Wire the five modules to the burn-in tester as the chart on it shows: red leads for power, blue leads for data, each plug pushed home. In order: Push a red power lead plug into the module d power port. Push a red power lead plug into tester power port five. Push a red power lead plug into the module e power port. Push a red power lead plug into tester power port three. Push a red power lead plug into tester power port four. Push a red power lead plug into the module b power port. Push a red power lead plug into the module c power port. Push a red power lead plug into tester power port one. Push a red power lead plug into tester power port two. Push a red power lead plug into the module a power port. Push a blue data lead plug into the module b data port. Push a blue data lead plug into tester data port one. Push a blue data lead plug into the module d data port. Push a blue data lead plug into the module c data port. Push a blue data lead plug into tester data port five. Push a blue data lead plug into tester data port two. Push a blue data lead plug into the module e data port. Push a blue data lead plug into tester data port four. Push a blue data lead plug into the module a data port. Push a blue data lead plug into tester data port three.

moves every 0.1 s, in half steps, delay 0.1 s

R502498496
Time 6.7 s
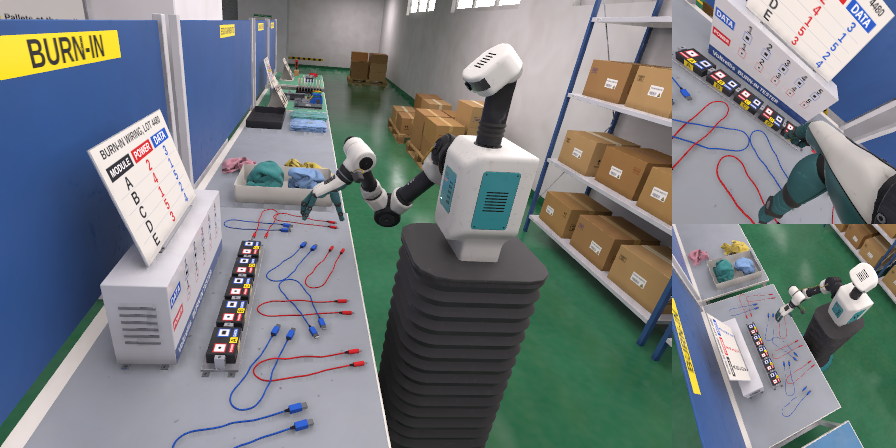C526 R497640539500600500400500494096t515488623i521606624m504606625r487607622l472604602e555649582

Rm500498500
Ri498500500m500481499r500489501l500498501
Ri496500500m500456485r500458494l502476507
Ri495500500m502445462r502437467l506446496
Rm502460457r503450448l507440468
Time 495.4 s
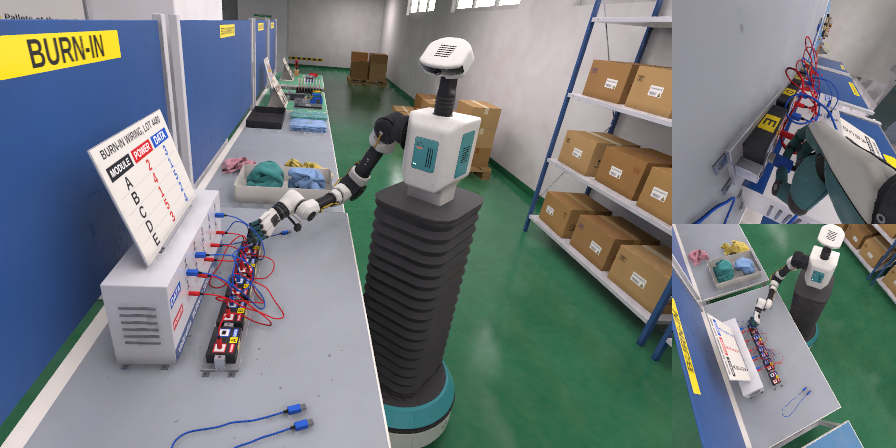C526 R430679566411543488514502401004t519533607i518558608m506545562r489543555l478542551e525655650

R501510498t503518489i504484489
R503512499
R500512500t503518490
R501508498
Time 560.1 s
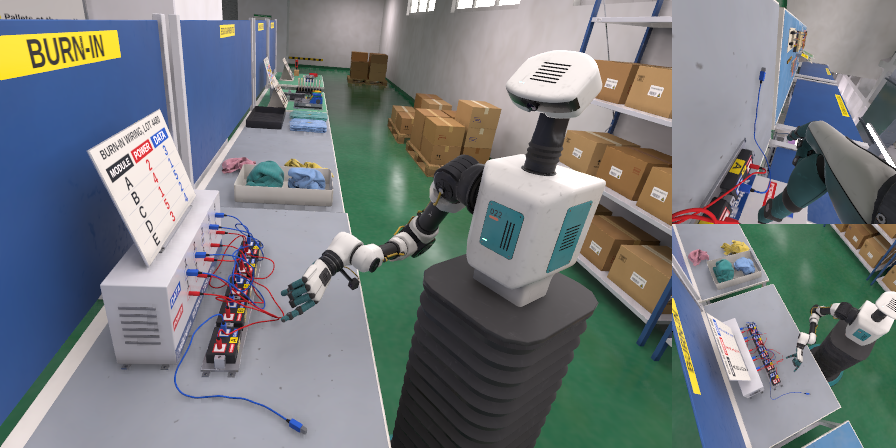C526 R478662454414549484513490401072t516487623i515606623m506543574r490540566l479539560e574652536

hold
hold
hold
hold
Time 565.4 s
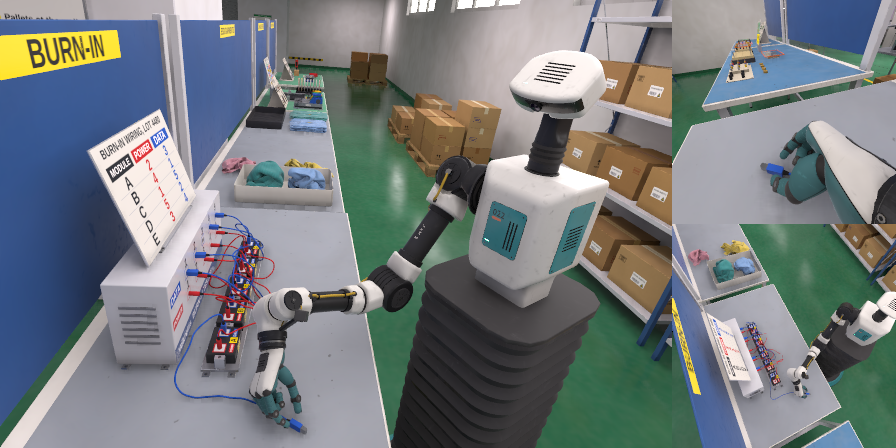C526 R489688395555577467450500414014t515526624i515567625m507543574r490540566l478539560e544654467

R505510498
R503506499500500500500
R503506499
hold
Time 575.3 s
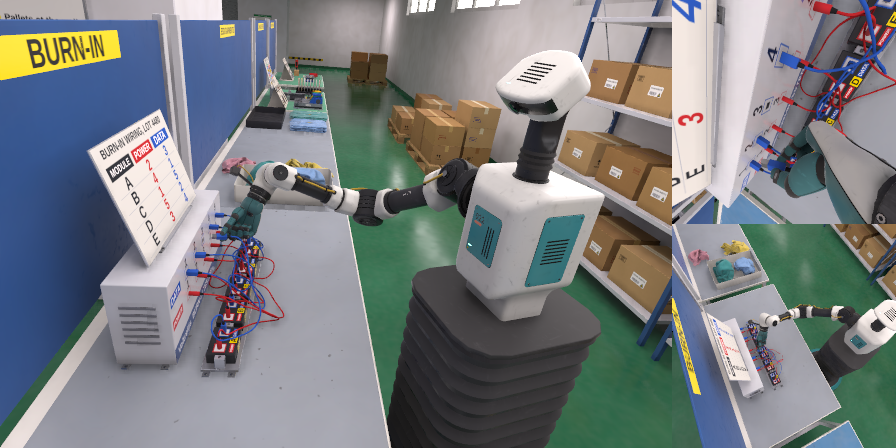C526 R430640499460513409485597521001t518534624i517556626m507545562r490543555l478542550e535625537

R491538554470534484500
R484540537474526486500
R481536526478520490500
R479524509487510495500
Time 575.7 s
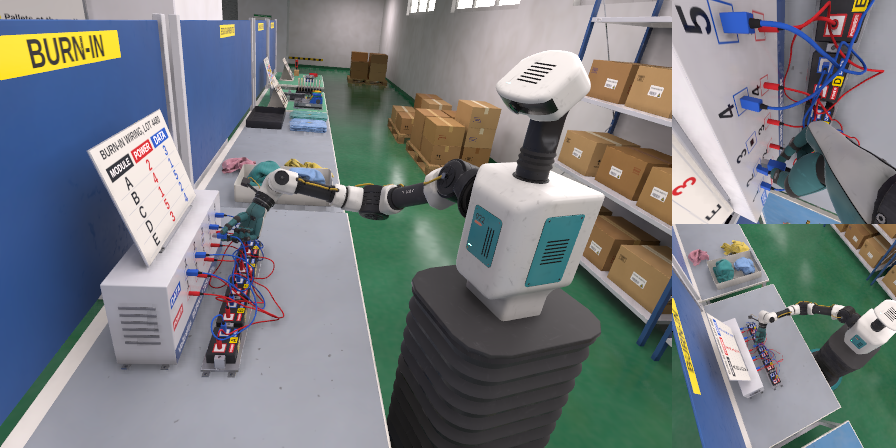C526 R427647509444503417497600506001t518534624i517556626m507545562r490543555l478542550e537625539

R483512502
R489502496t501514496
hold
hold
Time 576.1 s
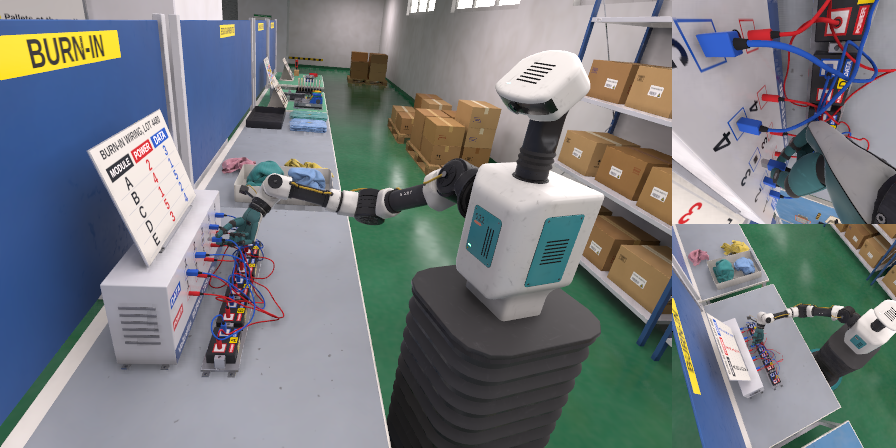C526 R423651510441500420500600500001t519534624i517556626m507545562r490543555l478542550e534627535

hold
R503496499500502500500
R503496499
hold
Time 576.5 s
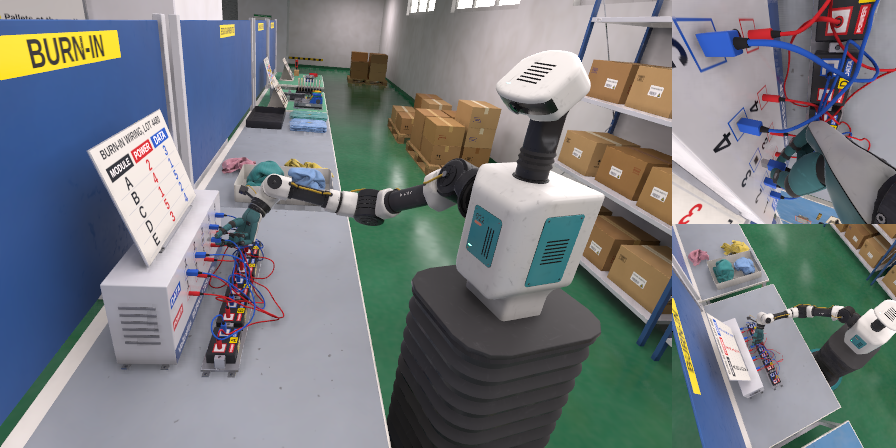C526 R423651510440500420500600500001t518534624i517555626m507545562r490543555l478542550e534627535

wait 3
R504496497
hold
Rt500515495
hold
hold
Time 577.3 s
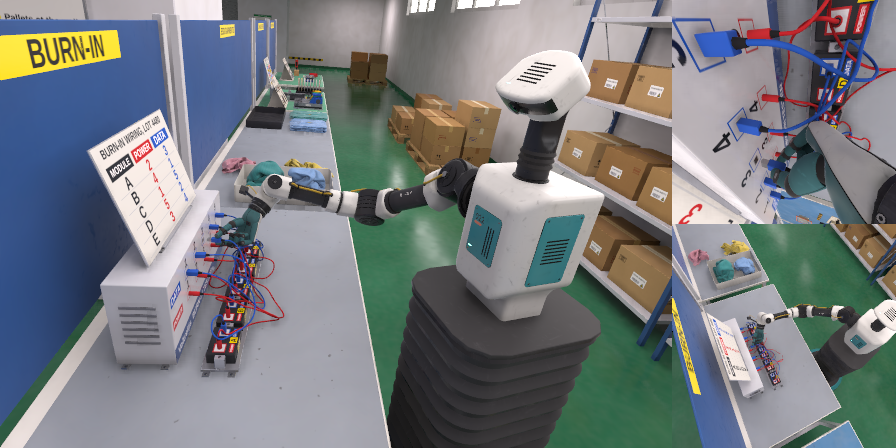C526 R423651510440500420500600500001t518534624i517556626m507545562r490543555l478542550e534627535

hold
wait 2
R496496498507496499500
R492496498512494500500
R491496495510494499500
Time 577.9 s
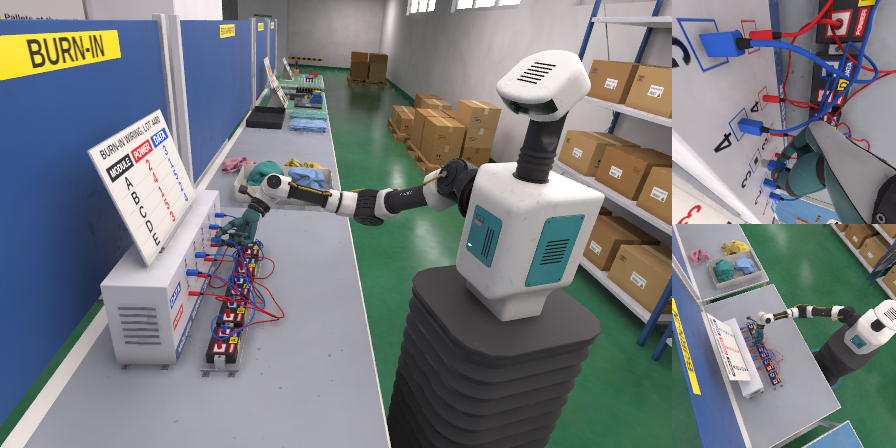C526 R422651510442503419500600504001t518534624i517556626m507545562r490543555l478542550e532627533

R493496496
R493496496
R494496499
R495496497
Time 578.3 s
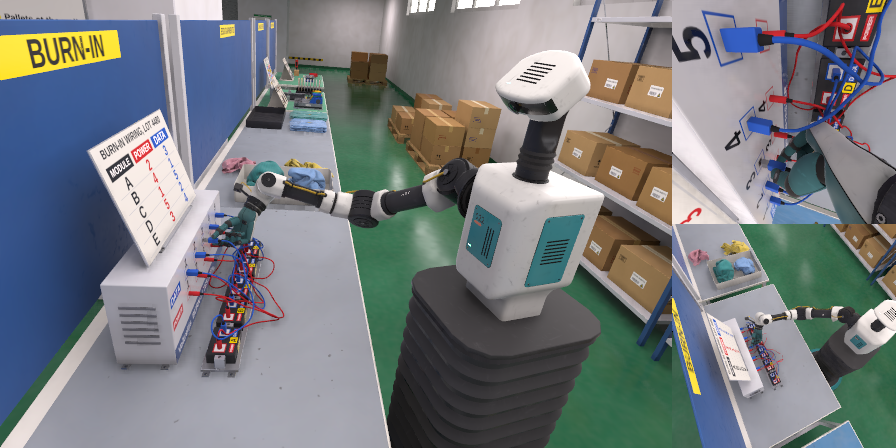C526 R420651510443505418501600506001t518534624i517556626m507545562r490543555l478542550e530627531

R495496497
hold
R499496497
R501494498
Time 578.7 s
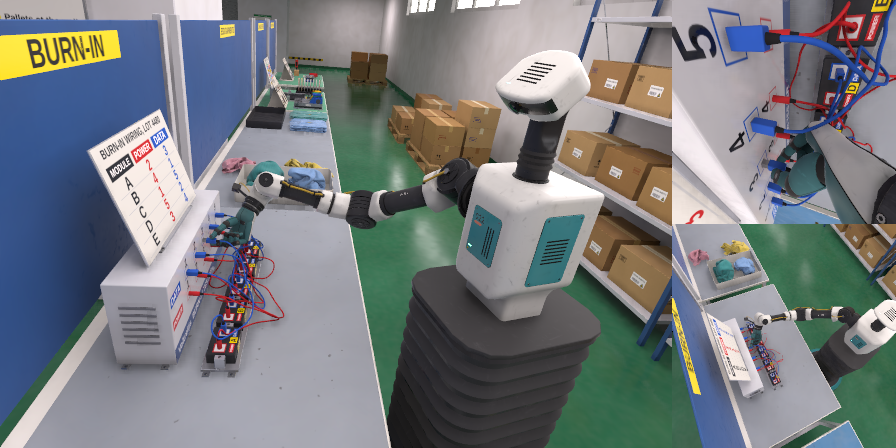C526 R419651510443505418501600506001t517534624i517556626m507545562r490543555l478542550e528626529

hold
Rt501518494i502482492
Rt502521492i503479490
Rt502519493i504481492
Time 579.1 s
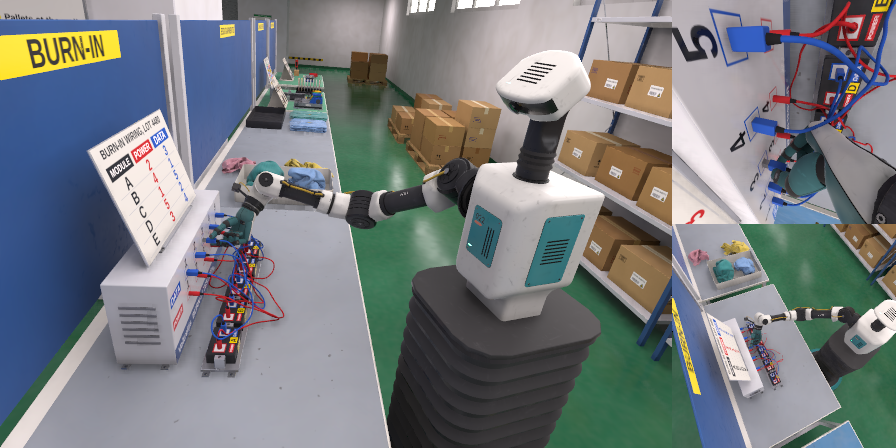C526 R419651510443505418501600506001t517534624i516555626m507545562r490543555l478542550e528626529

Rt502514495i503485494
R501496498
R498496499t501514495
R495494497t501518494i502482492
R490494497t502521492i503479490
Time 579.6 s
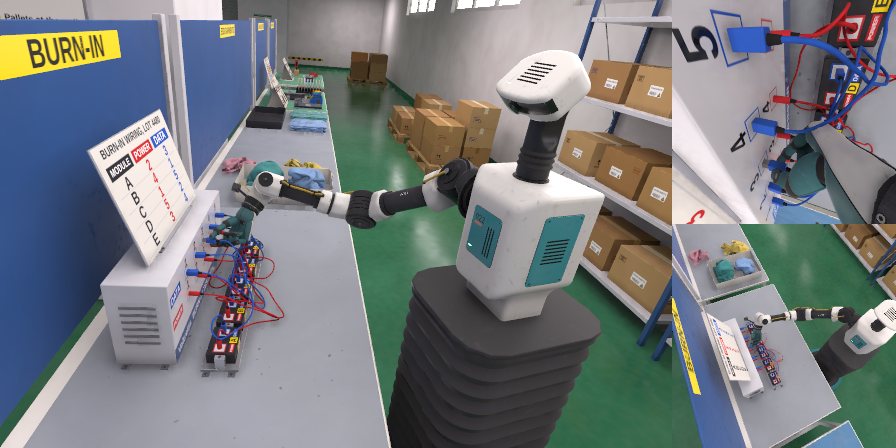C526 R419651510443505418501600506001t517534624i517556626m507545562r490543555l478542550e527626528

R489494496t503524491i505476489
Rt504526489i506473487
Rt504529487i506471484
Rt504530486i506469483
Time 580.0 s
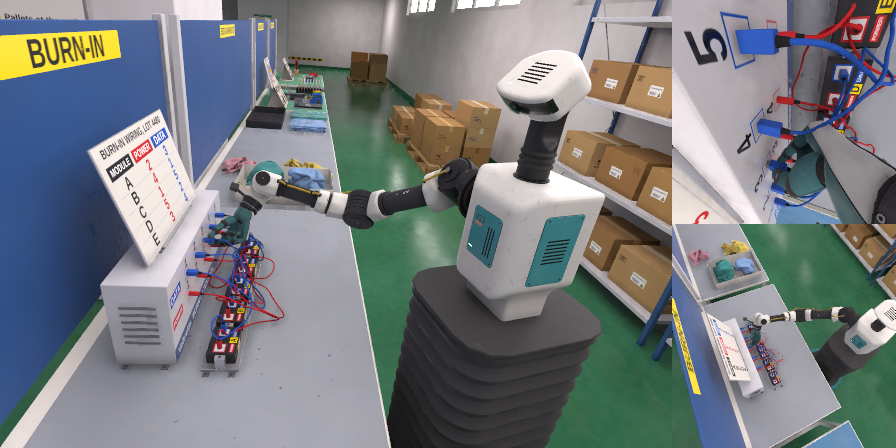C526 R418651510443505418501600506000t517535624i516556626m507545562r490543555l478542550e525626527

Ri507469483
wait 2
R494496494
R492494493
R490494492
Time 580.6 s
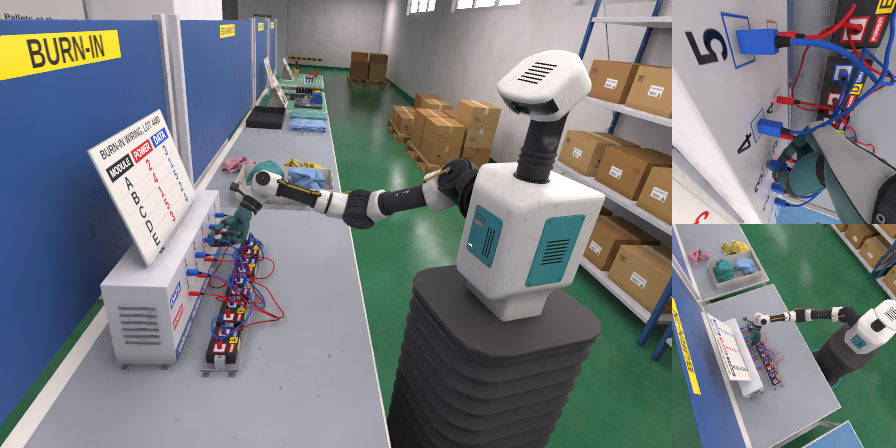C526 R417651510443505418501600506000t516536624i516556625m507545562r490543555l478542550e525625526

R489494494
hold
hold
hold
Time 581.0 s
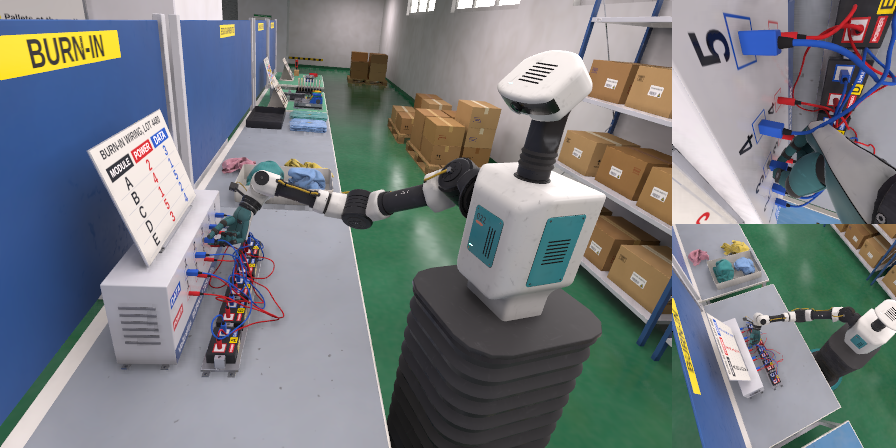C526 R417651510443505418501600506000t516536624i516556625m507545562r490543555l478542550e524625525

R489492492
R485492490
R485492490
hold
Rt503529486
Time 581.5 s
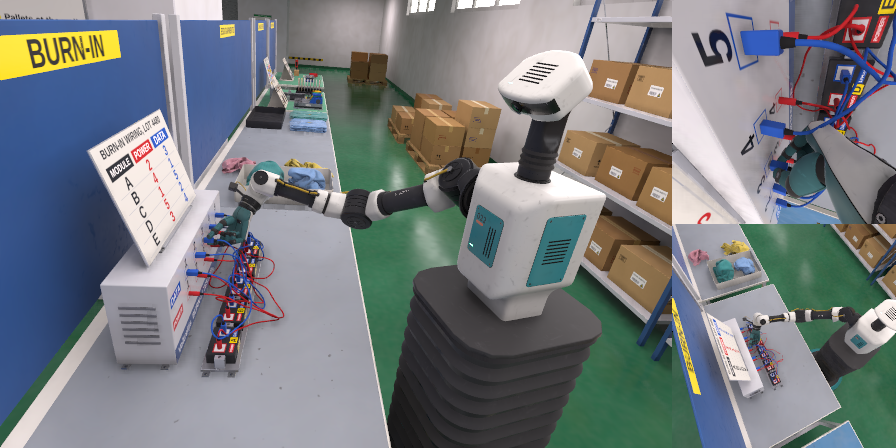C526 R416651510443505418501600506000t516536624i516556626m507545562r490543555l478542550e523625524

hold
hold
R497494494
R503494495
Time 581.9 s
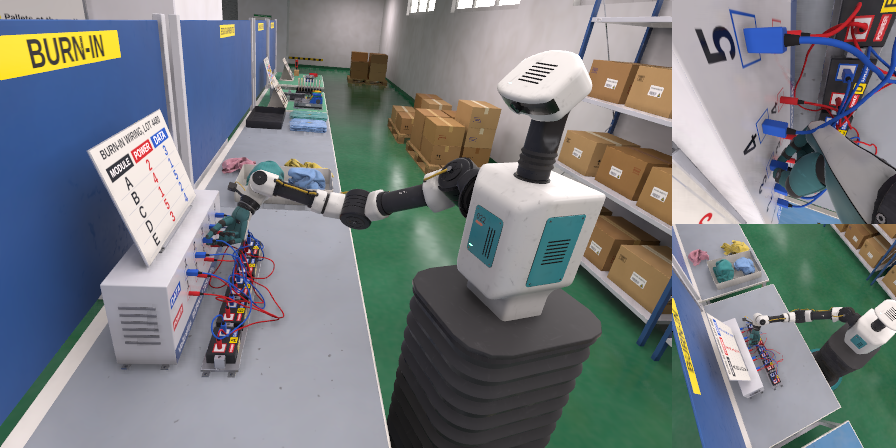C526 R416651510443505418501600506000t515536623i516556626m507545562r490543555l478542550e523625524

R506494497
R511496497
hold
Rt501523490i505475488
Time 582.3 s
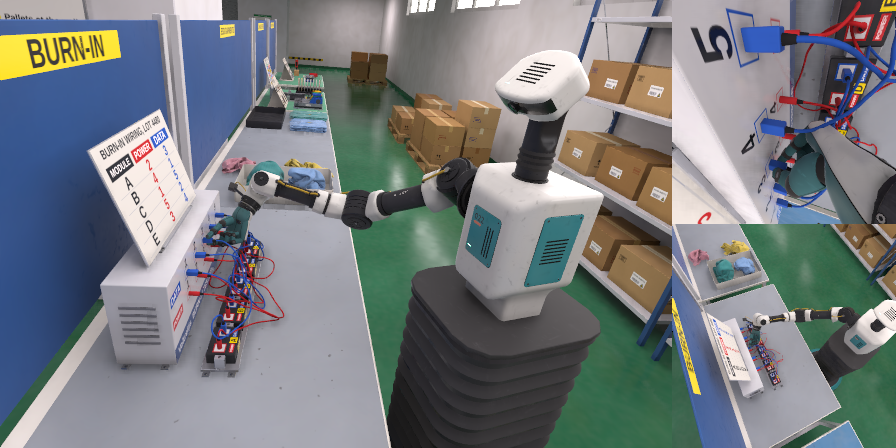C526 R416651510442505418501600506000t517536624i516556625m507545562r490543555l478542550e525625526

Rt500524490i505474488
Rt501527488i506471485
Rt501530486i506468483
Rt500516494i503483493
R504496497t500499500i499500500
Rt500498500i500502500
